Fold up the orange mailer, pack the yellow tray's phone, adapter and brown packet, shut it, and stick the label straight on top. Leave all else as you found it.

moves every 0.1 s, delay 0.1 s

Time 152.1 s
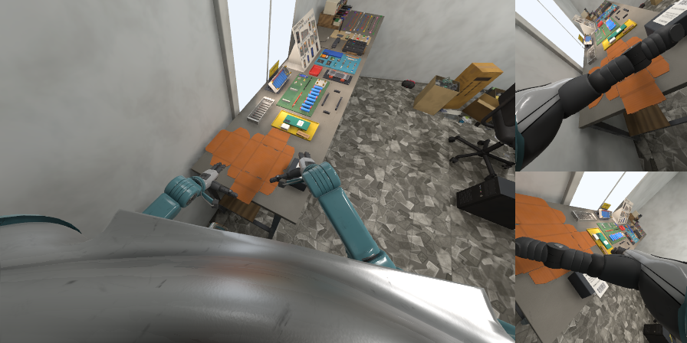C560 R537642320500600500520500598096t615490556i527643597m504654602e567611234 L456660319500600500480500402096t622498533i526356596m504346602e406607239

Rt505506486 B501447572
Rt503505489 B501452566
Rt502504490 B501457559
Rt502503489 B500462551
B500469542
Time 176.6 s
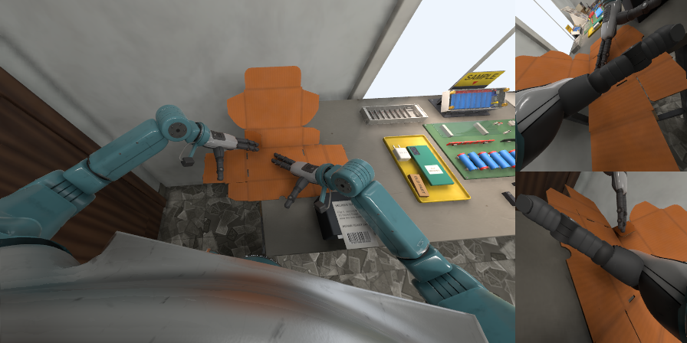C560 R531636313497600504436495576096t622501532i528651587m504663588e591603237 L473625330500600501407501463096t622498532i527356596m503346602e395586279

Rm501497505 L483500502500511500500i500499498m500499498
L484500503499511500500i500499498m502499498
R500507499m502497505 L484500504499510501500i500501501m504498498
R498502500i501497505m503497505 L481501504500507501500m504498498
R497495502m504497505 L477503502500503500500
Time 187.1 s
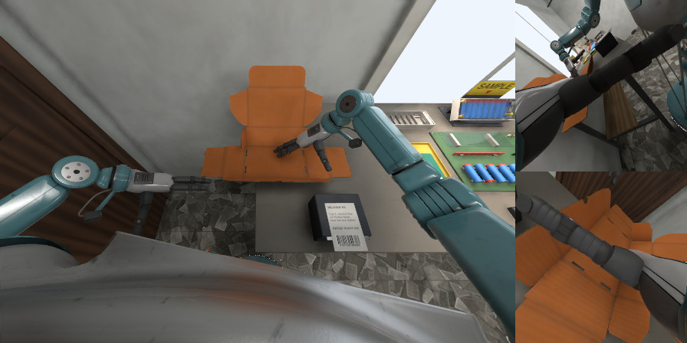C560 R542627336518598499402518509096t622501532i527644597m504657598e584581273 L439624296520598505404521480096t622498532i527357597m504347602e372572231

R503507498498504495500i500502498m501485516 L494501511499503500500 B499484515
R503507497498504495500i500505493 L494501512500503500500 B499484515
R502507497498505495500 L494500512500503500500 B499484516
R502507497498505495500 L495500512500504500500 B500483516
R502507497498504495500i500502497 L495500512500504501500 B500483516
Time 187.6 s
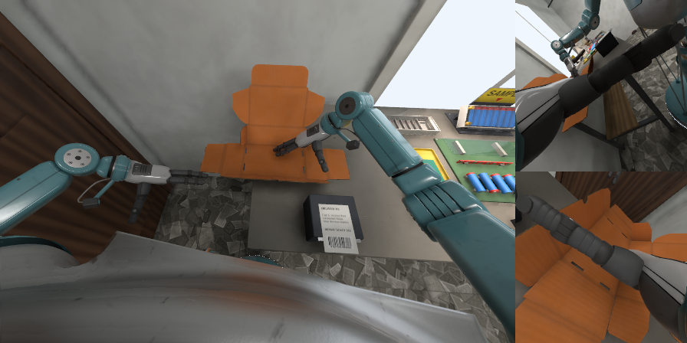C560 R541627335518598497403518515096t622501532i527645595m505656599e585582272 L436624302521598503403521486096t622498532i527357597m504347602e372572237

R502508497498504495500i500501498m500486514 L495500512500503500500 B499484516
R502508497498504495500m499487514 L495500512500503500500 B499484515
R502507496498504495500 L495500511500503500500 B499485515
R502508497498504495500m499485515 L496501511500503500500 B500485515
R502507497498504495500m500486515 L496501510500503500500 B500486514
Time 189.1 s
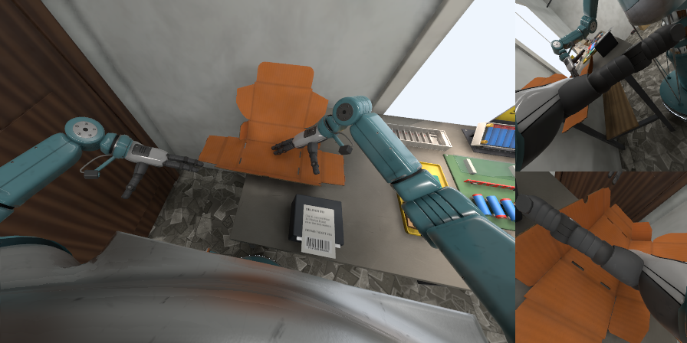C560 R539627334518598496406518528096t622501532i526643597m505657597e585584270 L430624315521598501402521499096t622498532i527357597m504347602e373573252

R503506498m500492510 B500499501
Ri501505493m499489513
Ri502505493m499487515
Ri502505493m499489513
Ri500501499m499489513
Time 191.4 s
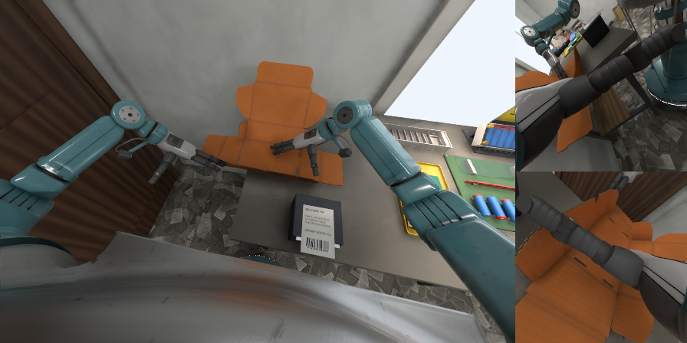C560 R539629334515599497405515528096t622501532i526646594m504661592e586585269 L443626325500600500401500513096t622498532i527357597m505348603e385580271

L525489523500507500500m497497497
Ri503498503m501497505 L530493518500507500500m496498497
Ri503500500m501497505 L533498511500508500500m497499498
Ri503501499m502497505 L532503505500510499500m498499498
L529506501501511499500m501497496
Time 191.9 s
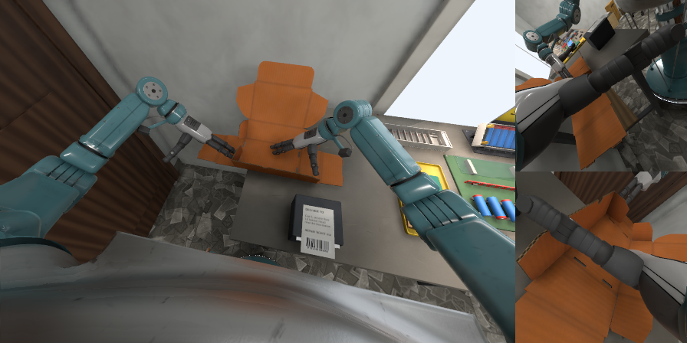C560 R539629334515599497405515528096t622501532i527646595m504661593e586585269 L456621335500600499403500526096t622498532i527357597m502350606e399582286

Ri502501499 L523508498501511500500i500498498m502497497
Ri501501499m500497505 L516508497500509500500i500497497m502499499
Ri499501498m499497505 L511507497500507500500i500498498
Ri497501498m499497505 L507506497500505500500i500499498m501500500
Ri497501498m499497505 L504505499i501499498
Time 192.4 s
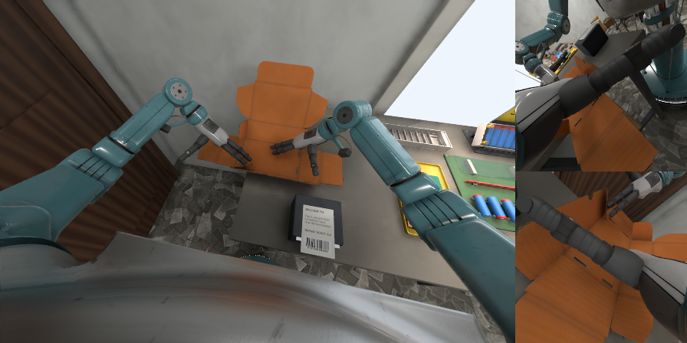C560 R539629334515599497405515528096t622501532i529647593m505661592e586585269 L467625335500600500409500542096t622498532i526355595m504347602e408584291

Ri497502498 L500503502500500500500
L495501505500497500500i502499498
Rm501497505 L488498508500493501500
Ri501499501m502497505 L480496507500488501500i502499498
Ri502498503m503497505 L473496505500486500500i502499498
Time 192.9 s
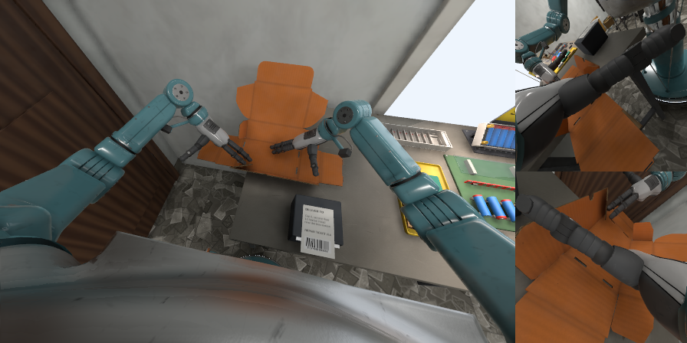C560 R539629334515599497405515528096t622501532i525648591m504661592e586585269 L466625336500600500408500540096t622498532i527357597m504347602e408584291

Ri502497504 L467499501500487500500i501499498
Ri502497504 L466500496500487498500i499498498
Ri503497504 L469497490500485495500i499498498
Ri503497504 L472494485499483492500
Rm500497505 L474493483499482490500i499499498
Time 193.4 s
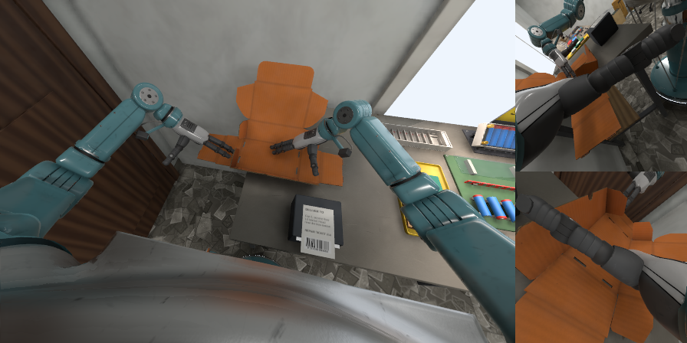C560 R539629334515599497405515528096t622501532i527647593m505661592e586585269 L450624335503600500401503515096t622498532i527357598m504347602e393583280

Ri502500500 L479494486499486492500
Ri501501499m499497505 L489497492499493496500i500499498
Rm498497505 Li500498498
Ri500501498 L500500501500500500500i500498498
Ri499501498m498497505
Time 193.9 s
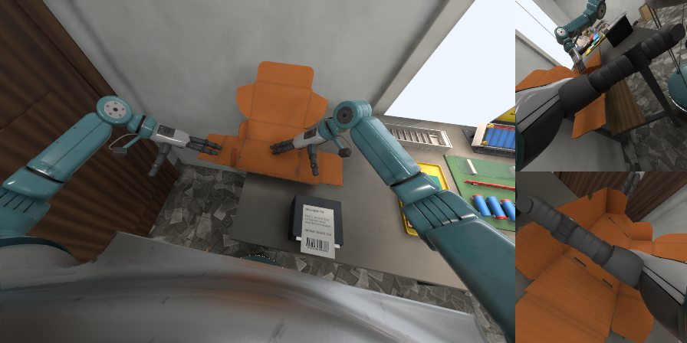C560 R539629334515599497405515528096t622501532i528647593m504661592e586585269 L442621329514599500401514495096t622498532i527358599m504347602e383580267

R501503498t497495513i497492509m499483519 Lt497506513i498509509m500517514
R503493498t483487545i494454532m500437534 L497497498501498497500t482515544i495533525m500545523
R508482498498501497500t458486568i495449530m501435531 L494493494501495494500t458519566m500542519
R523474495495506498500t430495571 L492491491501494493500t429513568m500527508
R536470493491512501500t409511549 L493491492501494493500t414499549i499512506
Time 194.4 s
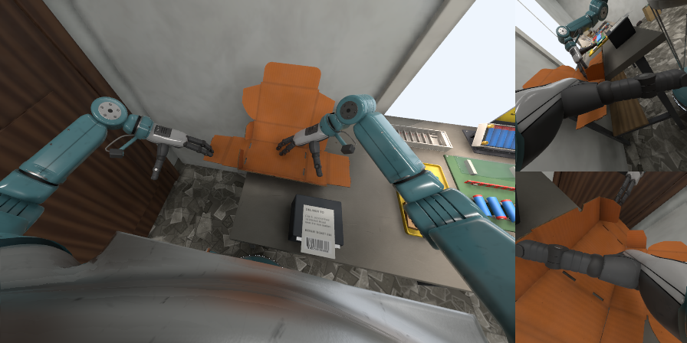C560 R539624334514599498405514528096t606488575i522611622m503626620e587584269 L441620329518598502402518492096t605514575i522382618m504385624e381579264

R534465498490518507500i500491500m500490501 L493490492501494492500
R528472501489522510500i500489500m500490500 L491491491501494492500
R522480505488523511500t490510500i500487500m500488500 L491492491501494492500t490497501
R519485506488524511500t498509500i500488500m500488500 L493493491501494492500t494499500
R517488507488524512500t500509500i500488500m500488500 L494495491501494492500
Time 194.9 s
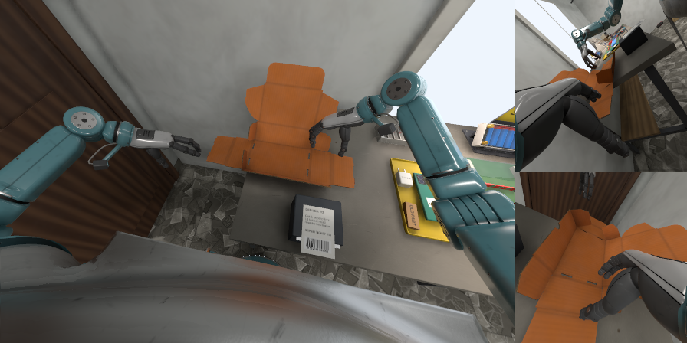C560 R554610333497597478417510554070t515501625i521584625m504587625e596580267 L437615324531595507407532482096t520513623i521396625m505393625e376577253

R515490507489524512500t500510500i500495500m500489500 L494497491502494492500t497500500
R514491507489523512500t500510500i500495500m500495500 L494500491502494492500
R514492507489523512500t500510500m500496500 L494502491502495492500
R513494508489524512500t500500499i500498500m500499500 L494505491502495493500
R511496510488524512500t500511498i499491498m500494499 L495508491502494493500
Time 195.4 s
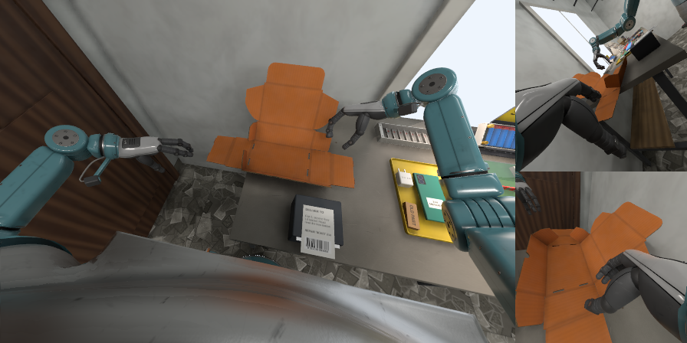C560 R560604336464587466445509583043t515516625i521573625m504574625e598580265 L435613319544589514415546474096t516512623i521396625m505393625e378582240

R508499512488523512500t500504500i499500500m500499500 L497511491503494492500
R505502513489523512500t500504500i500502500 L497513490503495492500
R503505515489524512500 L497514490503495492500
R501507517489524512500 L497515490503495492500
R499509518489524512500 L498516490503495492500
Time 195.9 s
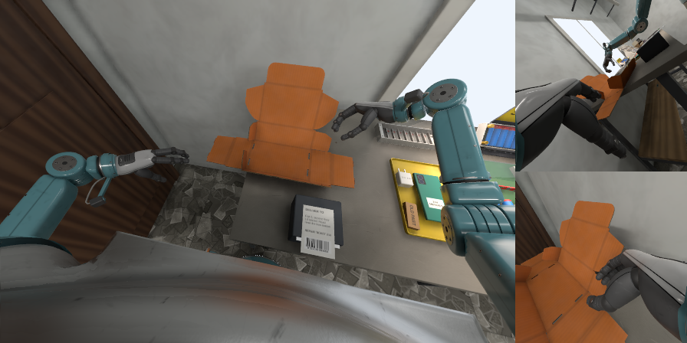C560 R563603343432568473482520596036t515521624i521572625m504572625e598582263 L433618315554581524425559469096t516512623i521396625m505393625e385589229

R497510519489523512500 L498516490503495493500
R497510519489523512500 L498515490503495492500e516510486
R497510518489523511500 L498515491503495492500e515509488
R498507512493516507500 L499510494502497495500
hold
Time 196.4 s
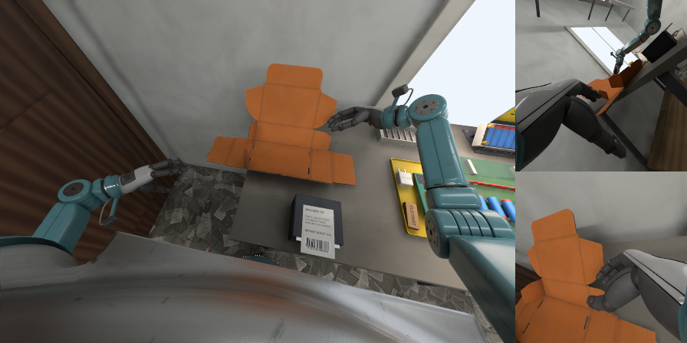C560 R561607353412547494515540590036t515521624i521572625m504572625e594587262 L432626310562571534438571466096t516512623i521396625m505393625e394595221

hold
hold
hold
hold
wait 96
R506500497
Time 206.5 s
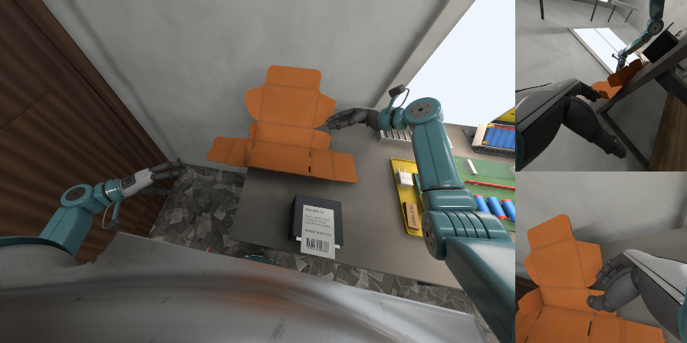C560 R561607354411546498519542589036t515521624i521572625m504572625e593587262 L432627309563570534439572466096t516512623i521396625m505393625e395596220

R512502495
R511505499500498500500 L500500500
R506508505500496500500
hold
R500502502
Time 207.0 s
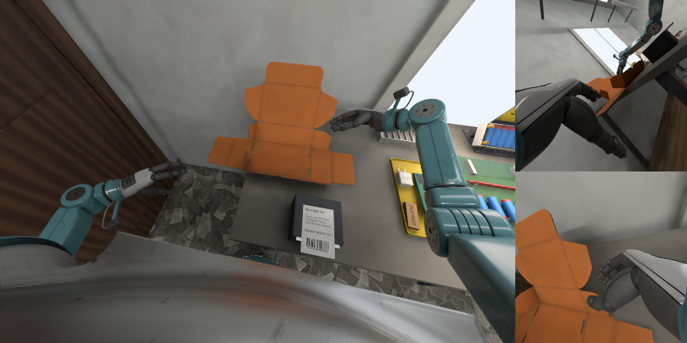C560 R565610354411545495516542589036t515521624i521572625m504572625e594586263 L432627309563570534439572466096t516512623i521396625m505393625e395596220

hold
hold
hold
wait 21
R489506499t500504500i500496500m500495500
R479511498
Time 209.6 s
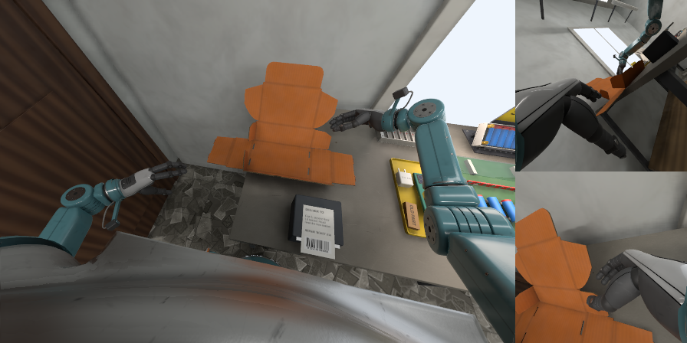C560 R564610355411546495516542589036t515521624i521572625m504572625e593586263 L432627309563570534439572466096t516512623i521396625m505393625e395596220

R472514498m500495500
R472514498t500503500i500496500m500495500
R474513499t500503500m500495500
R478512499t500503500i500496500m500495500
R482509499t500504500i500496500m500495500
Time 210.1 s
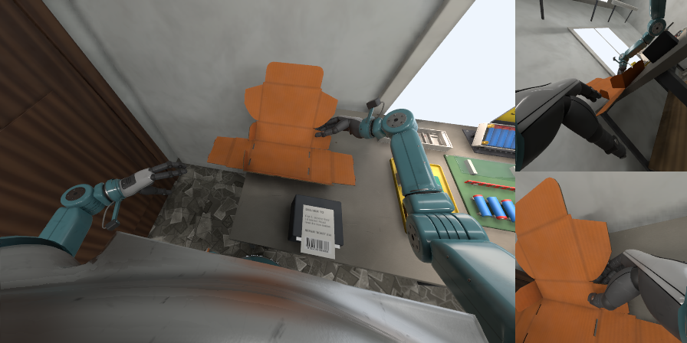C560 R551617354411546495516542589023t516527624i521566625m504563625e588591262 L432627309563570534439572466096t516512623i521396625m505393625e395596220

R488506498t499504500m500495500
R494502498501500500500t499504500i500496500m500495500
R498500499502500500500t500504500i500496500m500495500
R499499498502500500500t500504500i500496500m500495500
R500498497502500500500t500504500i500496500m500494500
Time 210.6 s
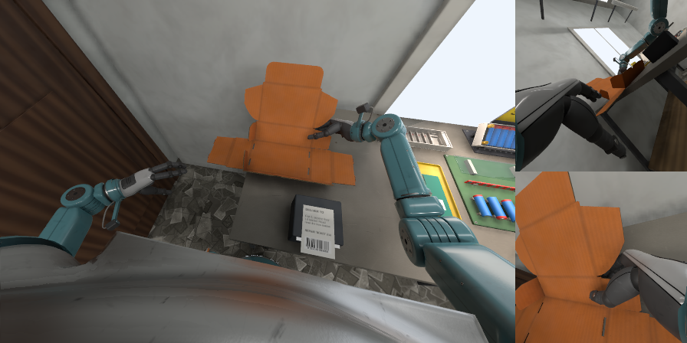C560 R546619353411546496516541590011t515532624i521560625m504556626e585593260 L432627309563570534439572466096t516512623i521396625m505393625e395596220

R500498497502500500500t500504500i500496500
R500497497503500499500t500504500i500496500
R499497496504500499500t500504500i500496500
R499498495504500499500t500504500i500495500
R499498494507500499500t500506498i500496498m500497498e505505489
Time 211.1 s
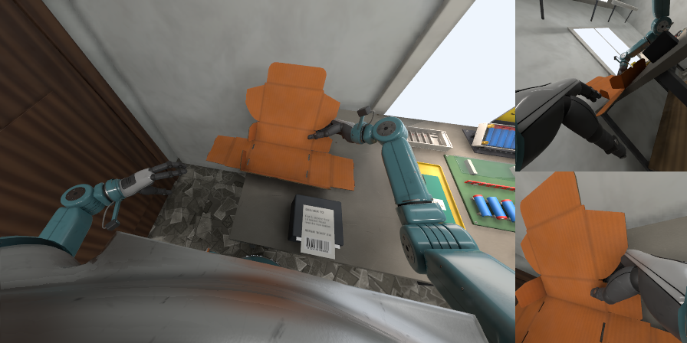C560 R546618351412547498517536592001t515537625i521555626m504551626e586595257 L432627309563570534439572466096t516512623i521396625m505393625e395596220

R499497494510500498500t502519492i499488494m501492496
R499498493513500498500t504531484i498480490m501489494
R499498493514500498500t504534482i498478489m501488494
R499499493514500498500m500488493
R499499493513500498500
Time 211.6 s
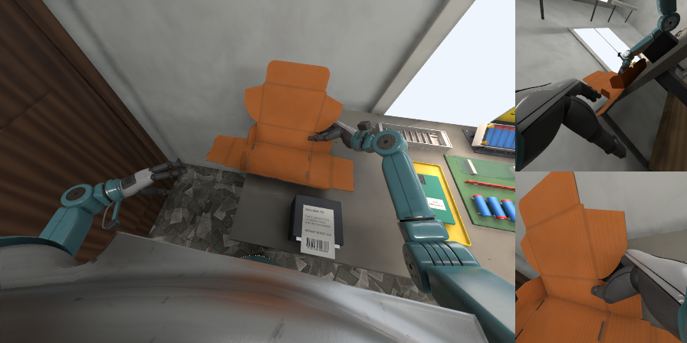C560 R545617348413549508518515597000t517540624i522554625m504549625e588599249 L432627309563570534439572466096t516512623i521396625m505393625e395596220

R499500495508500498500i498478488
hold
hold
hold
hold
hold
hold
hold
hold
hold
hold
Rt502532483
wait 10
Rt501532483
hold
hold
hold
hold
R500501495502498500500
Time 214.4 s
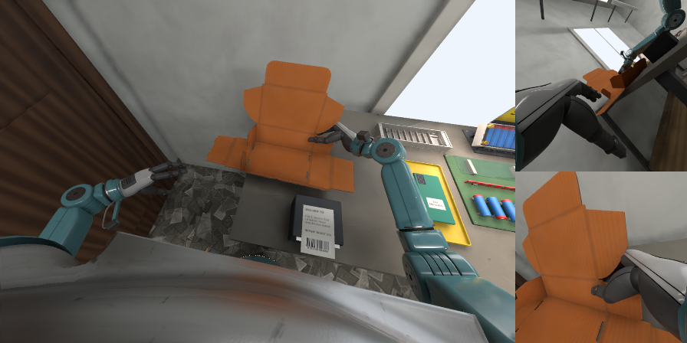C560 R545616347415550513518505598000t517540624i521554625m505549625e587602245 L432627309563570534439572466096t516512623i521396625m505393625e395596220

R501501489503496500500
R502502482505495500500
R503502478506494499500
R502502476506494499500
R502503477506495499500
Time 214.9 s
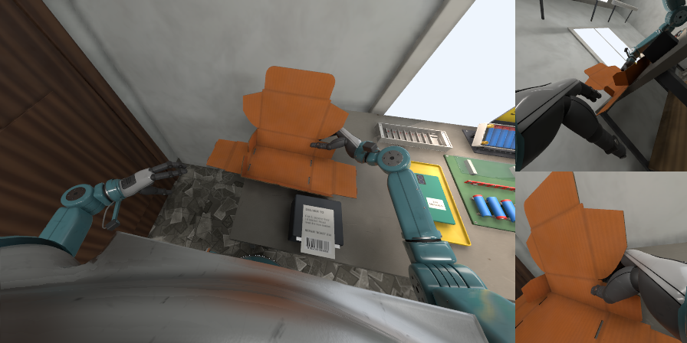C560 R546616339414550511511497599000t517540624i521554625m505549625e589603239 L432627310563570534439572466096t516512623i521396625m505393625e395596220

R501503481505496499500
R500503485504497499500
R499504486504497500500t500532483m500489494
R499504487504498500500
R499504491
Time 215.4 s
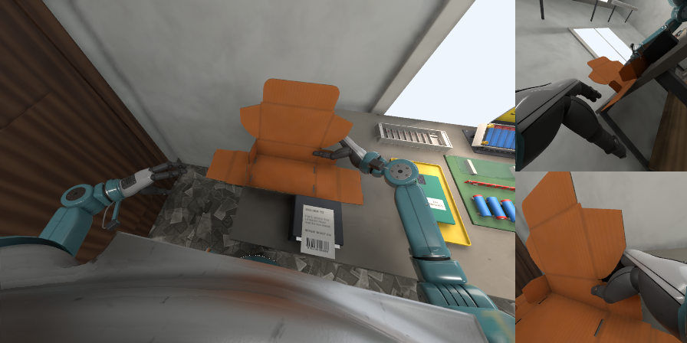C560 R546616331414549512506487599000t517540624i521553625m507549625e591605231 L432627309563570534439572466096t516512623i521396625m505393625e395596220

hold
R499503498i498480490m497487493
hold
hold
hold
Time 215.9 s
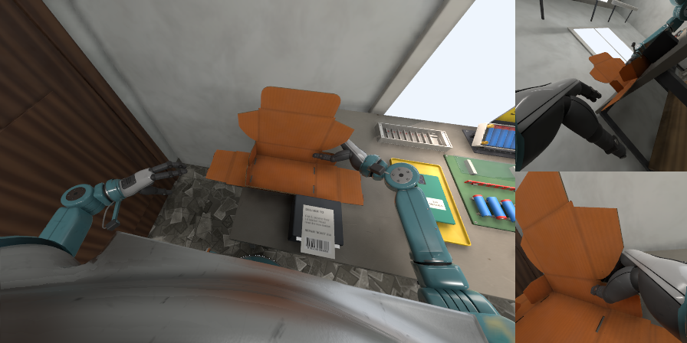C560 R546615330414549512506485599000t517540624i522553625m504550625e591605229 L432627310563570534439572466096t516512623i521396625m505393625e395596220

hold
hold
hold
hold
hold
hold
Rt498531483
hold
hold
R500504499
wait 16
Rt497531483m502487492
hold
hold
R499504496497500500500 L510515506503497496500
R499504494495501500500 L519531512505494492500
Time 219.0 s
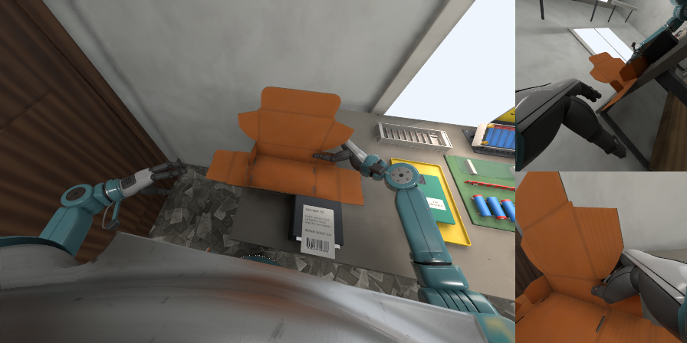C560 R546615330414549512506486599000t516540623i522553625m502549625e591605229 L432627310563569535440572466096t516512623i521396625m505393625e395596220

R498504492493501500500m503486492 L524538515506493491500
R498505491493501500500 L525537514506495491500
R498505491493501500500 L529531513505497493500
R498504492493501500500 L532523512503499495500
R498504494 L530513510
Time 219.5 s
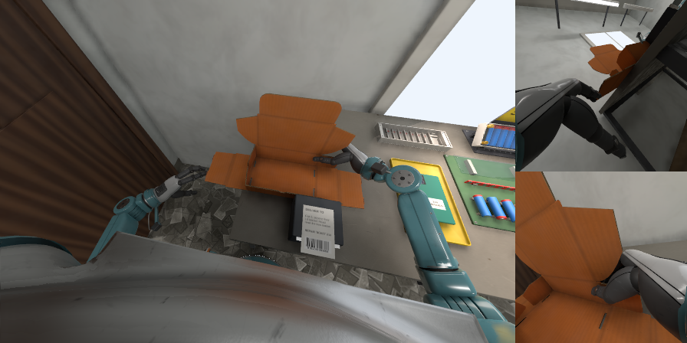C560 R546615326414550510509495599000t516540624i522552624m504551625e593605226 L446645317569554547455584469096t516512623i521396625m505393625e412608228

L526505507501500499500
Ri498482490 L516501504
hold
hold
hold
hold
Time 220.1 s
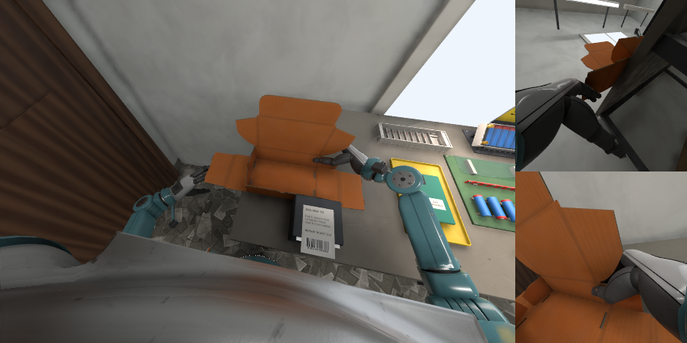C560 R545615325414550509509497600000t515540623i520552624m504551625e593604226 L455647320570553548456585471096t516512623i521396625m504393625e419611232

hold
L500499499
hold
hold
hold
hold
hold
Rm501484490
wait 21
Rt498531483i500483491m502483490
hold
hold
hold
hold
R499505498496500500500 L500490501499502501500t500490501i500505500m500506500
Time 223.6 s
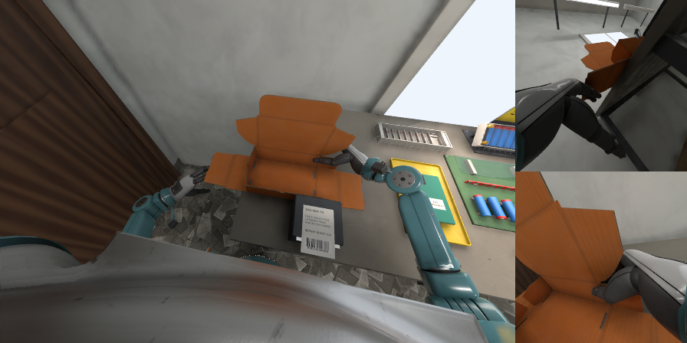C560 R545615325414550509509497600000t514540623i520552624m503551625e593604226 L455647320570553548456585471096t516512623i521396625m504393625e419611231

R499505498494500500500 L499479503498505502500t500485501i500511500m500511500e483495499
R499505497494499500500 L499471504498508504500t500486501i500510500m500513500
R499505497494499500500 L500468504498511504500t499494500i500507499m500511500
R499505497493499501500 L503464505498512505500t499497500i500501499m500505500
R499505497493500501500 L507462506497513505500t500496500i500501500m499500500
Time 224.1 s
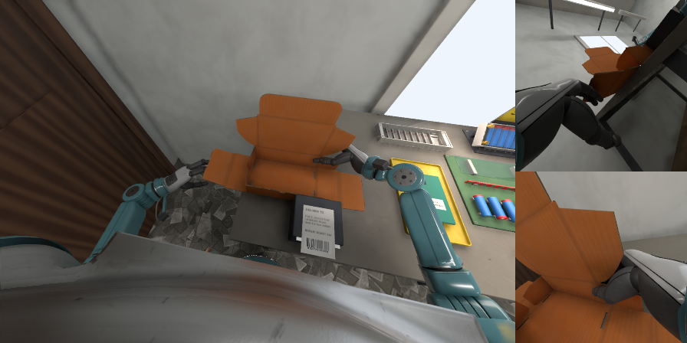C560 R545615325414550506509503600000t514540623i520551624m503551625e594604227 L455636321572557539449582473075t516497624i521408626m504408625e411608232

R499505498494500500500 L511462506497514505500t500499500i500502500m500501500
R499505499494499500500 L515463506498515506500m500501500
R499505500494499500500i500484492 L519466505499515506500
R499505500494500500500 L523468505499515506500e487488535
R499505499495500500500 L526471504501515506500e493489537
